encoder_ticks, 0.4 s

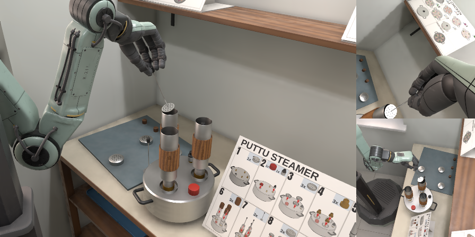R joints 103 17 143 42 -109 -37, 131 -455 456, 5 -42 -90, 77 -56 30, 2, tips 20 46 148, 27 67 149, 5 66 149, -16 63 145. Torso joints 827. Base. Camera -641 -213 752, 80 -35 -49, -38 -92 3
3216,2246,3673,2529,809,1630,2,20,46,148,27,67,149,5,66,149,-16,63,145,827,0,0,2048

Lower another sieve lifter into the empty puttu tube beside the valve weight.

3215,2262,3633,2534,812,1639,0,21,54,145,27,62,147,6,62,147,-16,63,145,827,0,0,2048
